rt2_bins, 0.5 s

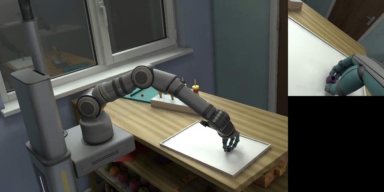R 431 -391 25, 1 21 -98, 100 -4 0, 18, tips 13 20 105, 20 51 106, 5 51 105. Base. Camera -477 -1148 746, 53 76 -37, 79 -61 -12

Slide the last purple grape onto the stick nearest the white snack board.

0 139 144 156 128 128 128 251 128 131 127 127 126 127 128 126 127 128 128 128
